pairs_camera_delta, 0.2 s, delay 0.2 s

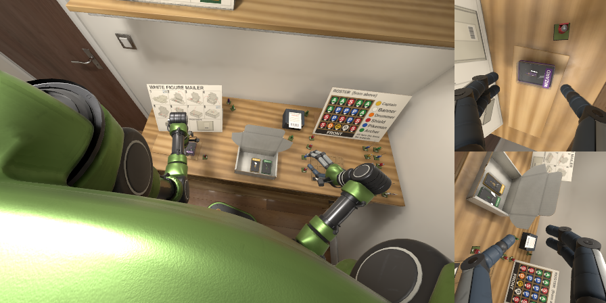R 365 41 747, -42 -44 79, -23 -79 -56, 50, tips 0 -34 146, 12 33 146, -12 33 147. L -226 -41 1006, 3 16 99, -12 98 -16, 100, tips 0 59 145, 12 -59 146, -12 -58 147. Base. Head 22 67. Camera 999, 0 -39 -92

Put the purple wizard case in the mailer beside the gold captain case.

R: position x=+0 y=+0 z=+0 grip=+1 thumb thumb_x=+0 thumb_y=+0 thumb_z=+0 index index_x=+0 index_y=+0 index_z=+0 middle middle_x=+0 middle_y=+0 middle_z=+0 | L: position x=+2 y=+13 z=+38 rotation rx=-6.9 ry=-0.9 rz=+0.4 grip=+1 thumb thumb_x=+0 thumb_y=+1 thumb_z=+0 index index_x=+0 index_y=-1 index_z=+0 middle middle_x=+0 middle_y=+0 middle_z=+0 | base forward=+0 left=+0 turn_left=+0.0
